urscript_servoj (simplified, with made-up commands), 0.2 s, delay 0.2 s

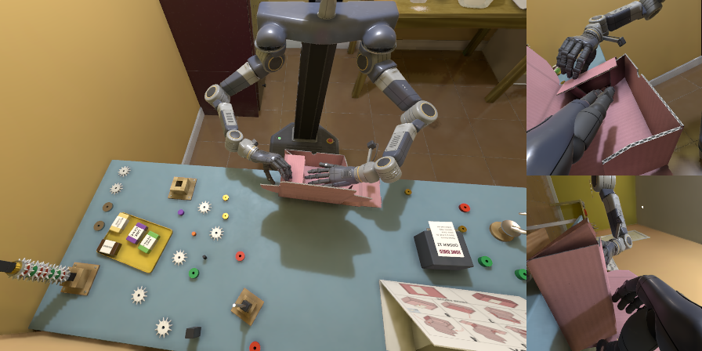R joints 62 62 -83 87 134 -41 -113, 577 -129 832, 69 45 -57, -12 85 52, 56, tips 15 13 124, 20 87 126, 4 81 125, -12 82 122, -27 84 109. L joints 31 76 -79 60 118 -79 -59, 528 74 776, -21 -17 -96, -6 99 -16, 29, tips 55 -104 74, 27 -144 97, 4 -153 102, -18 -138 105, -40 -122 85. Torso joints 388. Base. Camera 1014 -102 1641, -48 -10 -87, -11 99 -6
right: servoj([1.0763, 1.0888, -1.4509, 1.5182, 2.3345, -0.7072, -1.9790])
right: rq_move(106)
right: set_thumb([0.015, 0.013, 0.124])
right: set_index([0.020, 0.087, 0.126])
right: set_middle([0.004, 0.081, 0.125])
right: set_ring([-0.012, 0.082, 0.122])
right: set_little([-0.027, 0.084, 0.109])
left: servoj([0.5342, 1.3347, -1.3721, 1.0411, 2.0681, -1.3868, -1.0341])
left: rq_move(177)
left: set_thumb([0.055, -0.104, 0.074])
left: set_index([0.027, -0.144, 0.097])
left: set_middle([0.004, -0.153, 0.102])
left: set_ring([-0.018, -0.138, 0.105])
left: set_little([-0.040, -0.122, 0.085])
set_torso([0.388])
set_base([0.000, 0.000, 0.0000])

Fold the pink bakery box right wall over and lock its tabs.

right: servoj([1.0748, 1.0967, -1.4600, 1.5084, 2.3238, -0.7130, -1.9794])
right: rq_move(150)
right: set_index([0.023, 0.062, 0.122])
left: servoj([0.6783, 1.2738, -1.2437, 1.1178, 2.1219, -1.3984, -1.1858])
left: rq_move(178)
left: set_index([0.027, -0.143, 0.096])
left: set_middle([0.004, -0.154, 0.102])
left: set_ring([-0.017, -0.144, 0.098])
set_base([0.000, 0.000, -0.0002])
